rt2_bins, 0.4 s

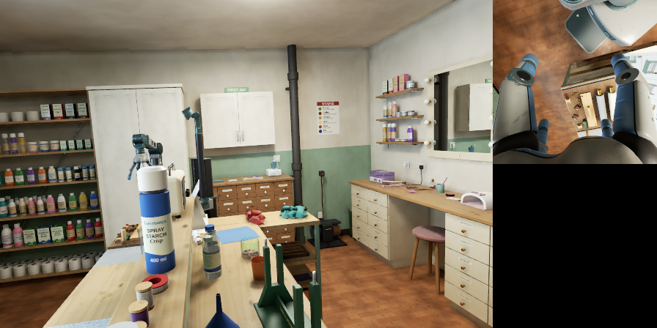R 375 92 325, 0 0 -100, 0 100 0, 160, tips 0 -93 158, 93 0 158, 0 93 158, -93 0 158. Base. Camera 1064 2090 564, -63 -77 -10, -77 64 -6

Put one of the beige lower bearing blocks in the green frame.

0 128 128 128 128 128 128 0 128 128 128 128 128 128 128 128 128 128 128 128 138 128 130
